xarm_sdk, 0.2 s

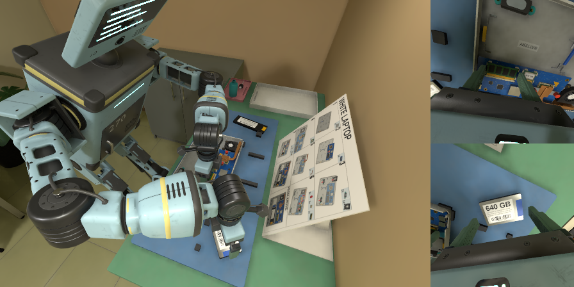R 621 -265 50, 0 0 -100, 59 -81 0, 108. L 497 -90 37, 0 0 -100, -2 100 0, 69. Base. Camera 666 -494 646, -24 67 -71, 94 34 1
right.set_servo_cartesian([621.3, -265.3, 50.3, -179.9, 0.0, 36.1])
right.set_gripper_position(833)
left.set_servo_cartesian([497.5, -89.7, 37.1, 179.9, 0.2, -178.7])
left.set_gripper_position(530)
base.move(0.0, 0.0, 0.0)

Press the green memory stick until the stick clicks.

right.set_servo_cartesian([621.2, -265.3, 50.4, -179.9, 0.0, 36.0])
left.set_servo_cartesian([497.5, -89.7, 43.1, 180.0, 0.2, -178.6])
left.set_gripper_position(221)
base.move(0.0, 0.1, 0.0)
